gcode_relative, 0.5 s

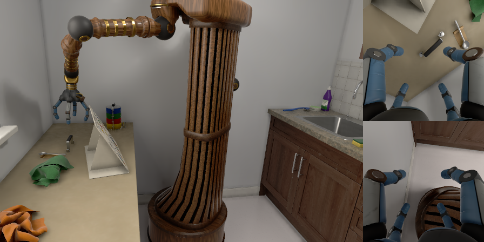R 39 -339 651, -37 -43 -83, -20 90 -38, 126, tips 0 -73 179, 73 0 179, 0 73 179, -73 0 179. L 550 537 976, 6 4 -100, -70 72 -1, 140, tips 0 80 179, 80 0 179, 0 -80 179, -80 0 179. Base. Camera -817 1411 1447, 52 -80 -30, -83 -55 5

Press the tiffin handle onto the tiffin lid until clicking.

T1 G91 G1 X0.0 Y0.0 Z0.0 A0.0 B0.0 C0.0 S126.1
T2 G91 G1 X-37.2 Y36.1 Z-31.4 A0.5 B0.0 C0.5 S140.1
